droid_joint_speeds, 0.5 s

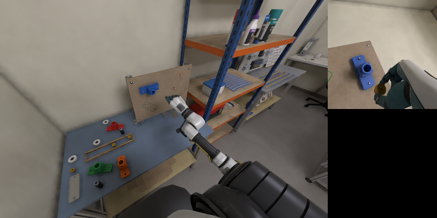R joints -7 35 109 19 10 -19, 530 -350 1123, 97 -12 -22, 25 54 80, 8, tips 16 32 124, 15 66 125, 6 45 63, -10 42 56, -22 41 51. Torso joints 434. Base. Head -30 42. Camera 64 -47 1544, 64 -37 -67, -50 -87 0

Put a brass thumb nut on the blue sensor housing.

[0.38, -0.31, -0.60, -0.74, 0.67, 0.79, 1.00, 0.000, 0.000, 0.000, 0.000, 0.000, 0.000, 0.000, 0.000, 0.000, 0.000, 0.000, 0.000, 0.000, 0.000, 0.000, 0.000, 0.000, 0.000, 0.000, 0.00, 0.00]
